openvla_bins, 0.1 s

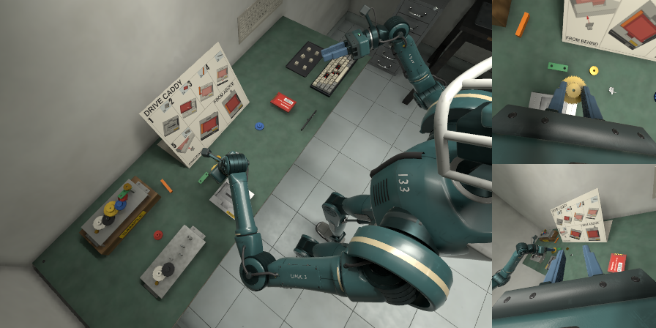R 266 -363 833, -92 23 33, 8 -69 71, 34. L -103 19 937, -34 9 94, 64 -71 30, 29. Base. Camera 961, -2 -41 -91

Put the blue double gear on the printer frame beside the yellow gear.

115 135 140 122 137 127 78 120 143 119 126 126 122 41 128 128 128
